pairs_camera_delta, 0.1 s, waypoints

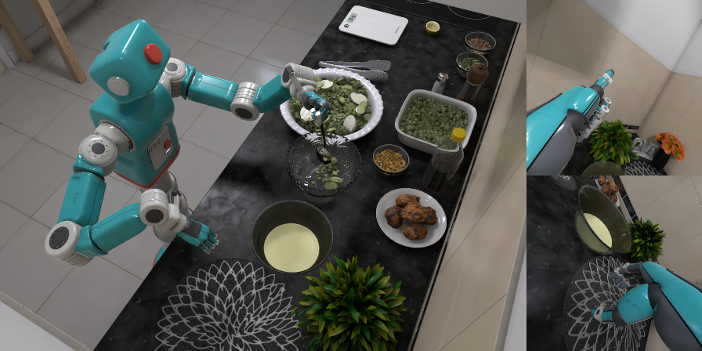R -140 153 1002, 5 57 82, 97 17 -17, 41, tips 10 6 82, 14 56 82, 3 56 82, -8 56 81, -18 58 72. L 100 -107 899, -34 81 -47, -90 -14 41, 0, tips 43 -63 53, 16 -31 37, 3 -30 36, -9 -28 32, -20 -28 31. Camera 1936, -4 -58 -82

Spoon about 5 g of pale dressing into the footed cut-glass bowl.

R: position x=+0 y=+0 z=+0 grip=+1 thumb thumb_x=+0 thumb_y=+0 thumb_z=+0 index index_x=+0 index_y=-1 index_z=+0 ring ring_x=+0 ring_y=+0 ring_z=+0 | L: position x=+27 y=-25 z=+3 rotation rx=-5.7 ry=-6.3 rz=+2.3 thumb thumb_x=+0 thumb_y=+0 thumb_z=+0 index index_x=+0 index_y=-2 index_z=-1 middle middle_x=+0 middle_y=-3 middle_z=-1 ring ring_x=+0 ring_y=-3 ring_z=-1 little little_x=+0 little_y=-1 little_z=-1
